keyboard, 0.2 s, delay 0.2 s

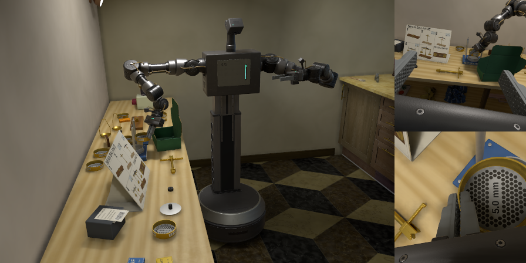R -308 707 1859, -34 78 -52, -84 -1 54, 4. L 434 386 1856, -99 7 -16, -15 13 98, 110. Base. Camera 1637, -1 35 94, 100 3 0

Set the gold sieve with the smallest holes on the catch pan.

R> a20 f12 s3 x4
